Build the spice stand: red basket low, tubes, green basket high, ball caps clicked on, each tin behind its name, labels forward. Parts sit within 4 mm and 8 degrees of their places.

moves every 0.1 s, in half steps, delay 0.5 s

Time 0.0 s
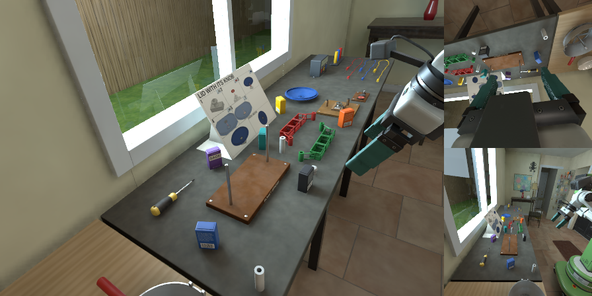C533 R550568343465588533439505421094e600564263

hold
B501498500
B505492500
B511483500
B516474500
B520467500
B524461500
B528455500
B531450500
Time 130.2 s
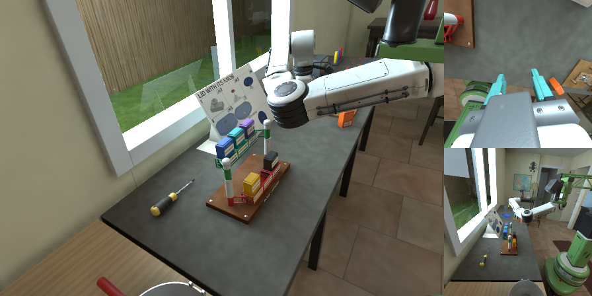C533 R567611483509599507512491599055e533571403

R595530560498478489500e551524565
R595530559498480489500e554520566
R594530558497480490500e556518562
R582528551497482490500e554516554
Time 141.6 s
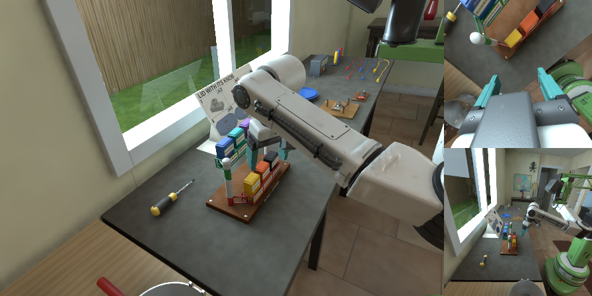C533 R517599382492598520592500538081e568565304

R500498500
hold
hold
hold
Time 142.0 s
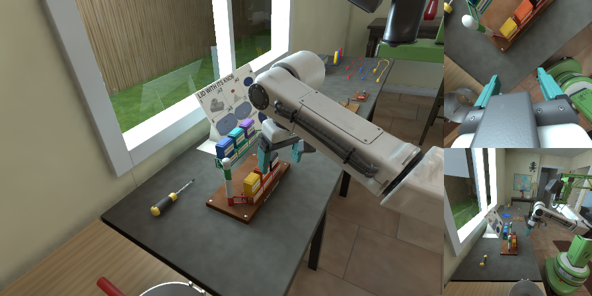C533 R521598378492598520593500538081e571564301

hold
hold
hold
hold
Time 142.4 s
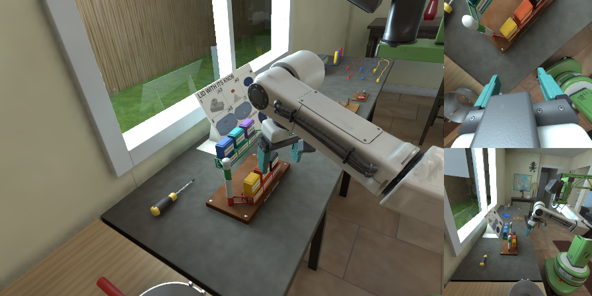C533 R521598378492598519593500538081e571563301

hold
hold
hold
hold
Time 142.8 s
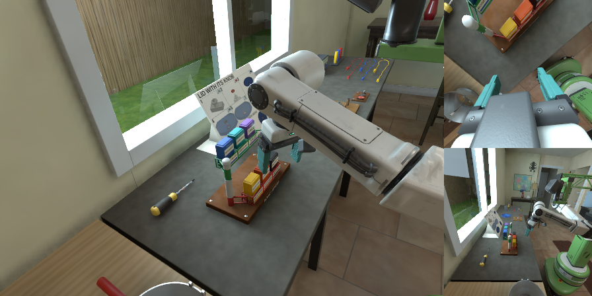C533 R521598378492598519593500538081e571563301

done
